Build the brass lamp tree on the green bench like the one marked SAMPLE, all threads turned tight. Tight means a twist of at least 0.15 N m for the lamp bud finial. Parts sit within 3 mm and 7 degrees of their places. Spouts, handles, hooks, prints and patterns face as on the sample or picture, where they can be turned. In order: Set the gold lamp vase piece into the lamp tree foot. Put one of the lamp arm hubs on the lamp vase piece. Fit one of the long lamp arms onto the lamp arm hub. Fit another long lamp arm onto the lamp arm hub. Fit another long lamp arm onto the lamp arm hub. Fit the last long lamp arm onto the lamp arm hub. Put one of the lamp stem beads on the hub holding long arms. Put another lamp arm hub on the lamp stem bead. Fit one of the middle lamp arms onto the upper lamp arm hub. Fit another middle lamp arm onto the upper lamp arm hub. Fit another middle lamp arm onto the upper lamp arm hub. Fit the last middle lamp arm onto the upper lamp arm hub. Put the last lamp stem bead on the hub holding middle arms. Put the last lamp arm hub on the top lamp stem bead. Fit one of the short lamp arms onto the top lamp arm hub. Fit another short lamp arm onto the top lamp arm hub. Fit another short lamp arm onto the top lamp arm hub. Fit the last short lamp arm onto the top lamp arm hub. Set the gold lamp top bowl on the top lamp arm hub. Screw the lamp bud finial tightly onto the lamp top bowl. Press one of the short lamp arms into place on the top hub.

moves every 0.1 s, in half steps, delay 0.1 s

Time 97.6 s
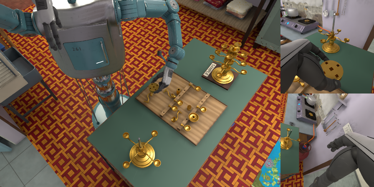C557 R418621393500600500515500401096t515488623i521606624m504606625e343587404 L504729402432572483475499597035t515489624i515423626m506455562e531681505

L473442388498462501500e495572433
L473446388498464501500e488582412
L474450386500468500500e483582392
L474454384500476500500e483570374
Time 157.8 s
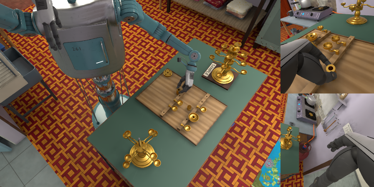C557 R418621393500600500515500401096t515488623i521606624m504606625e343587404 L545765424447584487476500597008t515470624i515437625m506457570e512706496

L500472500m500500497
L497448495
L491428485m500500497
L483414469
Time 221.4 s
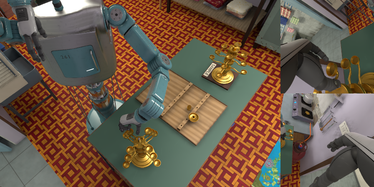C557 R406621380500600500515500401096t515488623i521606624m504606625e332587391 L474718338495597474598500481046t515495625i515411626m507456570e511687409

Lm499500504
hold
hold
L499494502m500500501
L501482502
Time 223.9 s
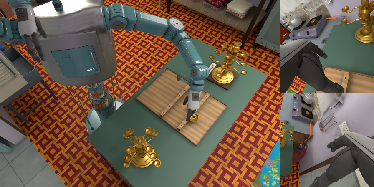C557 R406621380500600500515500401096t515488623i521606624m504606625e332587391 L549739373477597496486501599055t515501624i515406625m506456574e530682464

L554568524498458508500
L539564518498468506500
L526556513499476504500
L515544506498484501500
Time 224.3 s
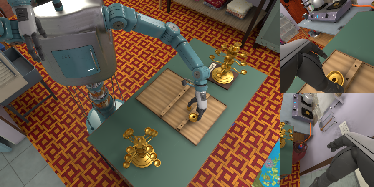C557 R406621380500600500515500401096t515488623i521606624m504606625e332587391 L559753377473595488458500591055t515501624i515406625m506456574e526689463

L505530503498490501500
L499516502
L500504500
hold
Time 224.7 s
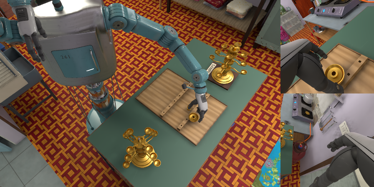C557 R406621380500600500515500401096t515488623i521606624m504606625e332587391 L561758378472595485452500588055t515501624i515406625m506456574e525691463

hold
L501520498t500498500i500502500
L501540496502500499500t500495500i500505500
L501542496t500495500
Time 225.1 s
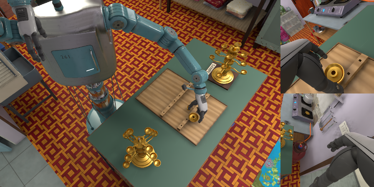C557 R406621380500600500515500401096t515488623i521606624m504606625e332587391 L561762377473595485452500588052t515499624i515408625m506456574e523693460

L501528498t500495500i500505500
L500516500t500495500i500505500
Lt500495500i500505500
Lt500495500i500505500
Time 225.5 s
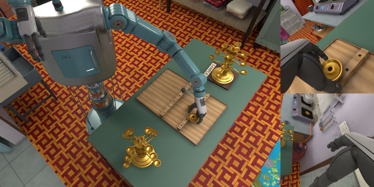C557 R406621380500600500515500401096t515488623i521606624m504606625e332587391 L561766377473595486452500588043t515493624i515414625m506456574e522695458

Lt500496500i500505500
Lt500496500i500505500
Lt500496500i500505500
Lt500501500i500501500
Lt500495500i500506500m500500499
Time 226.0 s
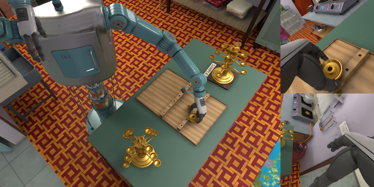C557 R406621380500600500515500401096t515488623i521606624m504606625e332587391 L561766377473595486452500588036t515489624i515420626m506456574e522695458

Lt501489499i501512499m500500497
Lt501484499i501516498
Lm500500497
Lt501483498i501517497m500500497
Lm500500497
L500488500m500500497
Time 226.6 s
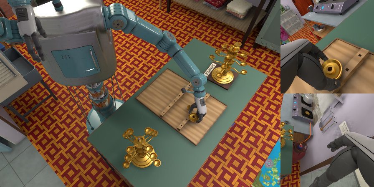C557 R406621380500600500515500401096t515488623i521606624m504606625e332587391 L561766377473595486452500588034t515488624i515421625m506456569e522695458

L500470500m500500497
L500446494
L497424489m500500497
L490408477500502500500
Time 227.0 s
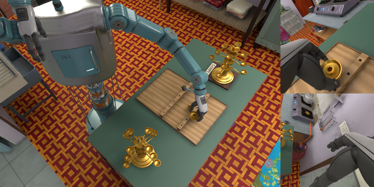C557 R406621380500600500515500401096t515488623i521606624m504606625e332587391 L561757376473595486452500588034t515488624i515421625m506456566e525690462

L483396461500504500500m501500497
L473394445500506500500
L464396433499506502500m500499498
L451406425499506502500
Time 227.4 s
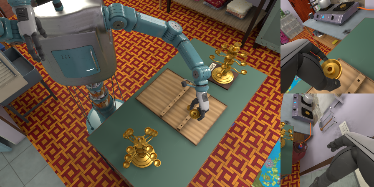C557 R406621380500600500515500401096t515488623i521606624m504606625e332587391 L555735366473595487455499589034t515488624i515421625m507456563e531681460

L444412421498506499500
L434420421498506499500
L425428423500508500500
L418434425499508502500
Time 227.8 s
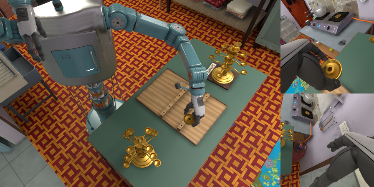C557 R406621380500600500515500401096t515488623i521606624m504606625e332587391 L541719349472595488459500591035t515488624i515421625m506455562e532679449

L411438427498506501500
L404442434498506501500
L395446442500508500500
L391452449500508500500
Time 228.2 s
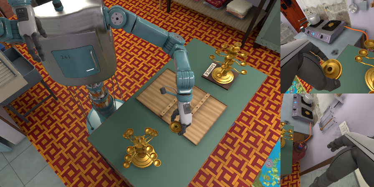C557 R406621380500600500515500401096t515488623i521606624m504606625e332587391 L521707336471595489464500593035t515488624i515421625m506455562e529682434

L387458456498506499500
L391466467
L398472478499504502500
L410480487
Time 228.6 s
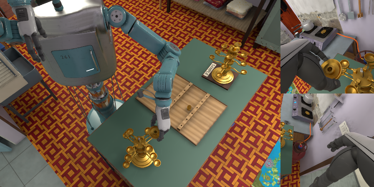C557 R406621380500600500515500401096t515488623i521606624m504606625e332587391 L499699328471595490467500594035t515488624i515421625m506455562e522684421

L423488494500504500500
L443500498
L467514500
L485518502
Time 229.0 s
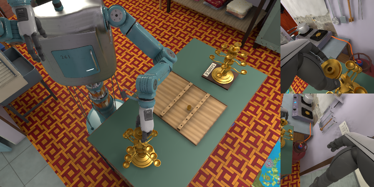C557 R406621380500600500515500401096t515488623i521606624m504606625e332587391 L486699327471595490469500595035t515488624i515421625m506455562e518686416

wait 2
L500498500
hold
L500500500
L501504498502500501500
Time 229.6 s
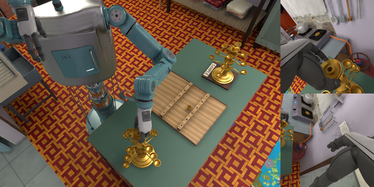C557 R406621380500600500515500401096t515488623i521606624m504606625e332587391 L485701328471595490469500595035t515488624i515421625m506455562e518687417

L499510496
L499516498
L498524499
L500530500
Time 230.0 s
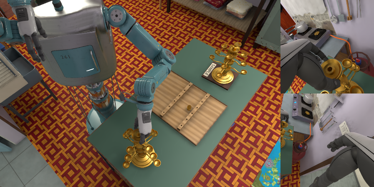C557 R406621380500600500515500401096t515488623i521606624m504606625e332587391 L485704327471595491469499595035t515488624i515421625m506455562e517688417

L500534500
L500534500
L499532502
L500522500
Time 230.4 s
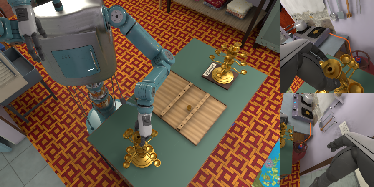C557 R406621380500600500515500401096t515488623i521606624m504606625e332587391 L485711327471595491469499595035t515488624i515421625m506455562e516691419

L500516500
L500512500
L499512502
L500508500
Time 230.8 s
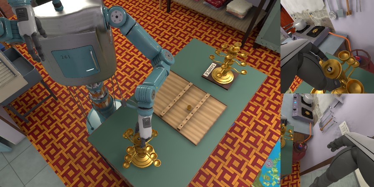C557 R406621380500600500515500401096t515488623i521606624m504606625e332587391 L485715327471595491469499595035t515488624i515421625m506455562e516692420

L500502500
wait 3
Lt500491499i501508499
Lt499500500i500501500
Lt500501500i500499500
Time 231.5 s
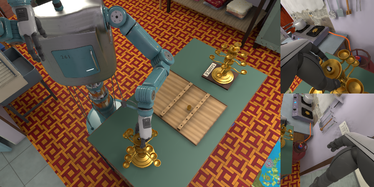C557 R406621380500600500515500401096t515488623i521606624m504606625e332587391 L485715327471595491469499595036t514489624i515420625m506455562e516692420

Lt500502500i500499500
Lt500502500i500498500
Lt500502500i500497500
Lt501507500i500491500m500501504
Lt501506500m500501506
Lt501504500m500500506
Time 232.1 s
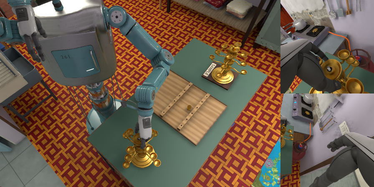C557 R406621380500600500515500401096t515488623i521606624m504606625e332587391 L485715327471595491469499595045t515494624i515413625m506456564e516692420

Lm500500506
L502494501m500500506
L506482502
L506470500501494498500
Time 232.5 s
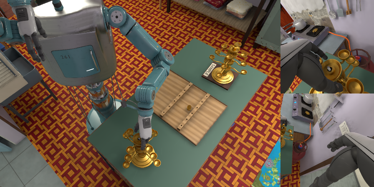C557 R406621380500600500515500401096t515488623i521606624m504606625e332587391 L486714327471595491469499595049t515497624i515410625m506456572e516691420

L501464496501486498500m500500501
L487470486503474497500
L471484476504462493500
L463496468504454491500
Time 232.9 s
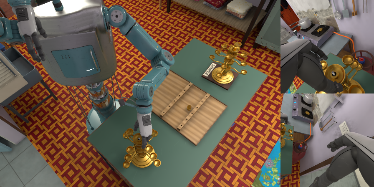C557 R406621380500600500515500401096t515488623i521606624m504606625e332587391 L485708325474596489456499590049t515497624i515410625m506456574e512691414

L461502467504452491500
L466508473504458493500
L473512478502468494500
L483518485501480496500
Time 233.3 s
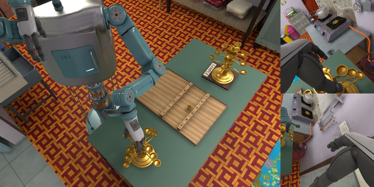C557 R406621380500600500515500401096t515488623i521606624m504606625e332587391 L477709319484598485430500571049t515497624i515410625m506456574e500691403

L490524491
L495526495e498504501
L497528495e501506504
L497526495e499506504
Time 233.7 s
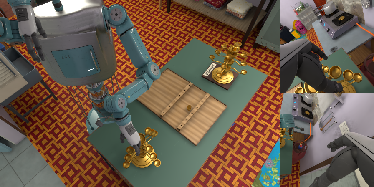C557 R406621380500600500515500401096t515488623i521606624m504606625e332587391 L475714317486598484426500567049t515497624i515410625m506456574e498692402

L497522497
L499516496500494500500
L503508495500484500500
L508500492500474500500
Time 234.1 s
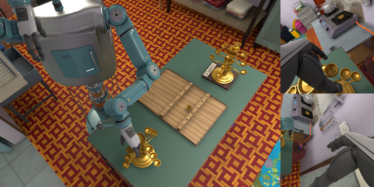C557 R406621380500600500515500401096t515488623i521606624m504606625e332587391 L475718316486598484424500565049t515497624i515410625m506456574e496693401

L513500491500470500500
L513500491500470500500
L514500493500470500500
L512498495500472500500
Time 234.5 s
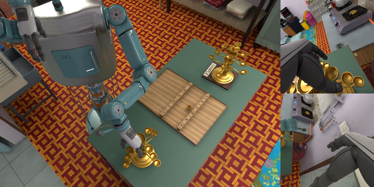C557 R406621380500600500515500401096t515488623i521606624m504606625e332587391 L478718314490598481412500547049t515497624i515410625m506456574e491692398

L509500496500478500500
L507500496500482500500
L507500498500486500500
L507500498500488500500
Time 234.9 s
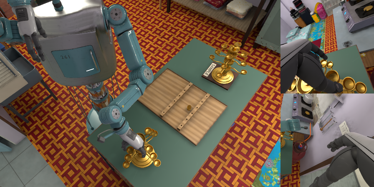C557 R406621380500600500515500401096t515488623i521606624m504606625e332587391 L480718313493598480405500533049t515497624i515410625m506456574e488691396

L506500500501490498500
L504500499501492498500
L502500499500494500500
L502500499500496500500
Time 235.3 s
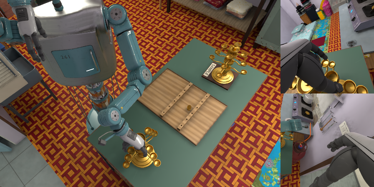C557 R406621380500600500515500401096t515488623i521606624m504606625e332587391 L481718313495598480403500526049t515497624i515410625m506456574e487691395

L500500500t500499500
L491500504500518500500
L477500509500548500500
L477502510500554500500e544512530
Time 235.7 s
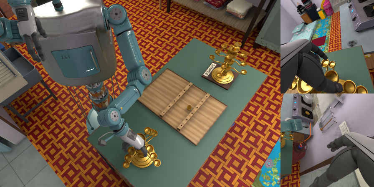C557 R406621380500600500515500401096t515488623i521606624m504606625e332587391 L480718313493598480406500534048t515497624i515410625m506456574e490692397

L488500507500532500500
hold
hold
hold
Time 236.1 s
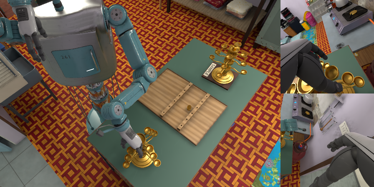C557 R406621380500600500515500401096t515488623i521606624m504606625e332587391 L477718315489598482415500552048t515497624i515410625m506456574e493693399

Lt500497500i501503500
Lt500495500i501505500
Lt500495500i500506500
Lt500495500i500506500
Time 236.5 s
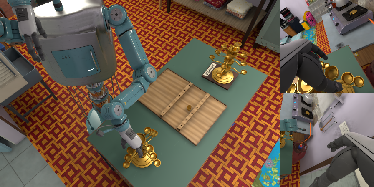C557 R406621380500600500515500401096t515488623i521606624m504606625e332587391 L477718315489598482415500552043t515493624i515413625m506456574e493693399

Lt500496500
Lt500499500i500501500
Lt500495500i500506500m500500499
Lt500499500i500501500m500500501
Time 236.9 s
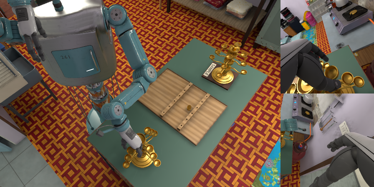C557 R406621380500600500515500401096t515488623i521606624m504606625e332587391 L477718315489598482415500552036t515489624i515419625m506456574e493693399

Lt500497500i500504500m500501500
L499494498t500501500i500498500m500500501
L497488495t500501500
L496480493t500501500
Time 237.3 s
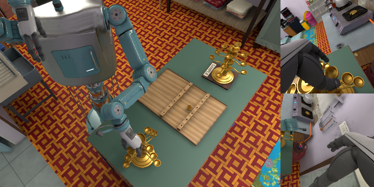C557 R406621380500600500515500401096t515488623i521606624m504606625e332587391 L477717314489598482415500552035t515488624i515420625m506456574e493692398

L493472488
L483458471
L472452456
L470460455
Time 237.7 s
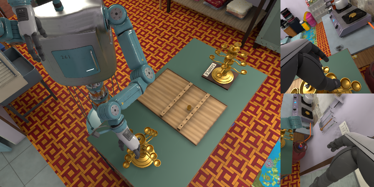C557 R406621380500600500515500401096t515488623i521606624m504606625e332587391 L474709309489598482415500552035t515488624i515419625m506456575e488687392

L478476465
L486488476
L488492482
L493494488
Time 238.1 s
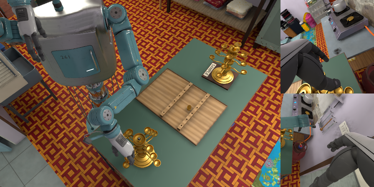C557 R406621380500600500515500401096t515488623i521606624m504606625e332587391 L470705303489598482414500552035t515488624i515419625m506456575e483682388

L497498495
hold
hold
hold
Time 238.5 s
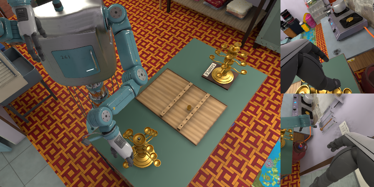C557 R406621380500600500515500401096t515488623i521606624m504606625e332587391 L469705302489598482415500552035t515488624i515419625m506456575e483681387

hold
Li500498500
Lt500505501i502493501m499499511
Lt500513501i504487501m499489532
Lt501517500i507480500m499459547
Lt500518498i506486499m501446538
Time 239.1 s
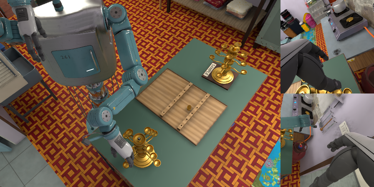C557 R406621380500600500515500401096t515488623i521606624m504606625e332587391 L469705302489598482415500552051t515497625i518409626m505452597e483682387

Li504493499m501455517
Lt500507498i502495499m501477502
Lm501487499
hold
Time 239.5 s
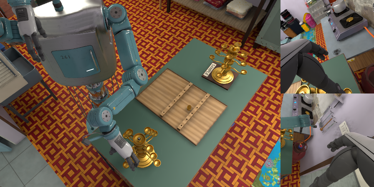C557 R406621380500600500515500401096t515488623i521606624m504606625e332587391 L469705302489598482415500552096t515511623i523396625m506401625e483682387

hold
Lm500498500
hold
Ri499500500m500496500
Ri497500500m500476497
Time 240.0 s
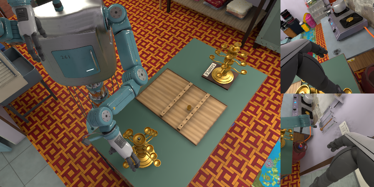C557 R406621380500600500515500401096t515488623i521606624m504606625e332587391 L469705302489598482415500552096t515512623i523394624m507394625e483682387

Ri496500500m501449480
Ri495500500m502445456
Rm502466457
Rm501488473
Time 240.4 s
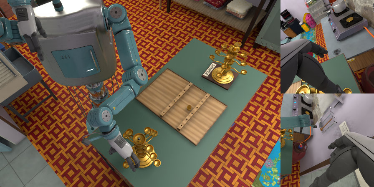C557 R406621380500600500515500401073t515488623i516605624m506546587e332587391 L469705302489598482415500552096t515512623i523394624m507394625e483682387

hold
Rm500499494
Rm500499496
hold
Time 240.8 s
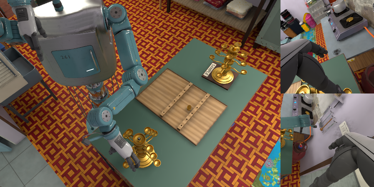C557 R406621380500600500515500401072t515488623i515605624m506544575e332587391 L469705302489598482415500552096t515512623i523394624m507394625e483682387

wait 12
L501498502t500498501i500503501m500501500
L506486508t500488501i500509501m500507500
L516472517t500483501i500514501m500512500
L534472536i500512500m500512500
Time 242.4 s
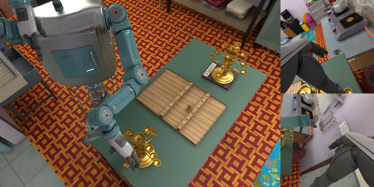C557 R406621380500600500515500401072t515488623i515605624m506543574e332587391 L470703303489598482415500552091t515505624i523401626m507398625e484681388

L553484557t500488500i500511500m500512500
L570500574t500487500i500511500m500512500e577530555
L579510585t500494500i500512500m500512500e583532569
L584520590t500495500i500504500m500510500e584532582
